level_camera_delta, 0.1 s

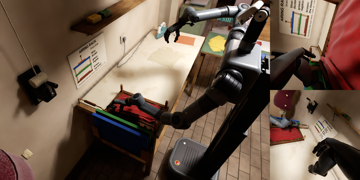R 282 624 1206, 0 100 0, -99 0 -12, 40, tips 17 19 124, 26 75 125, 6 75 125, -15 75 121. L -157 976 800, -55 73 -40, 77 27 -57, 70, tips 17 13 122, 29 -104 124, 6 -44 75, -13 -40 66. Base. Camera 1885, 0 69 73, 100 0 0

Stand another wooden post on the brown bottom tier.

R500500500500500500501t500500500i500500500r500500500 L497505499500500500501t500500500i500499500m500500500r500499500 B500500500
